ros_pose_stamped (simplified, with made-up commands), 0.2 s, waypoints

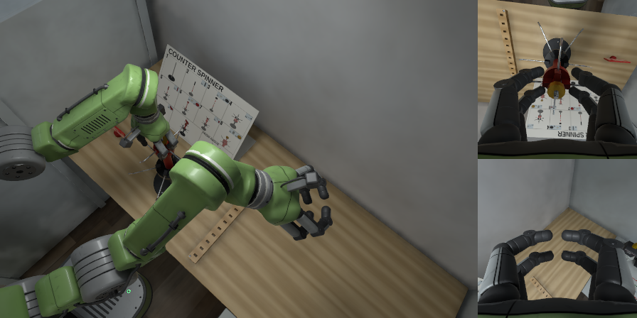R 549 -567 1400, 47 -67 -58, -82 -57 0, 11, tips 19 -14 130, 18 14 130, -18 14 131, -18 -14 131. L 558 -137 1155, 0 0 -100, 6 100 0, 41, tips 18 29 147, 18 -28 146, -18 -28 146, -18 28 147. Base. Camera 306 -495 1938, 40 17 -90, 54 -84 8
right_pose: {position: {x: 0.5489, y: -0.5672, z: 1.4000}, orientation: {x: 0.787, y: -0.410, z: 0.408, w: 0.214}}
right_gripper: {position: 0.0114}
right_thumb: {thumb_x: 0.0190, thumb_y: -0.0136, thumb_z: 0.1305}
right_index: {index_x: 0.0184, index_y: 0.0138, index_z: 0.1302}
right_middle: {middle_x: -0.0184, middle_y: 0.0135, middle_z: 0.1306}
right_ring: {ring_x: -0.0184, ring_y: -0.0139, ring_z: 0.1308}
left_pose: {position: {x: 0.5581, y: -0.1371, z: 1.1550}, orientation: {x: 0.032, y: 0.999, z: 0.001, w: 0.001}}
left_gripper: {position: 0.0414}
left_thumb: {thumb_x: 0.0184, thumb_y: 0.0289, thumb_z: 0.1469}
left_index: {index_x: 0.0184, index_y: -0.0284, index_z: 0.1464}
left_middle: {middle_x: -0.0184, middle_y: -0.0285, middle_z: 0.1464}
left_ring: {ring_x: -0.0184, ring_y: 0.0284, ring_z: 0.1469}
base: {forward: 0.0000, left: 0.0000, turn_left: 0.000}

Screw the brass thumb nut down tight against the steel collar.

right_pose: {position: {x: 0.5486, y: -0.5673, z: 1.4002}, orientation: {x: 0.787, y: -0.410, z: 0.408, w: 0.214}}
right_thumb: {thumb_x: 0.0189, thumb_y: -0.0132, thumb_z: 0.1300}
right_index: {index_x: 0.0184, index_y: 0.0135, index_z: 0.1301}
right_middle: {middle_x: -0.0184, middle_y: 0.0137, middle_z: 0.1307}
right_ring: {ring_x: -0.0184, ring_y: -0.0141, ring_z: 0.1309}
left_pose: {position: {x: 0.5598, y: -0.1461, z: 1.1548}, orientation: {x: -0.210, y: 0.978, z: 0.002, w: 0.001}}
left_gripper: {position: 0.0409}
left_thumb: {thumb_x: 0.0184, thumb_y: 0.0290, thumb_z: 0.1469}
left_index: {index_x: 0.0184, index_y: -0.0285, index_z: 0.1464}
left_middle: {middle_x: -0.0184, middle_y: -0.0280, middle_z: 0.1465}
left_ring: {ring_x: -0.0184, ring_y: 0.0287, ring_z: 0.1469}
base: {forward: -0.0002, left: -0.0001, turn_left: 0.000}
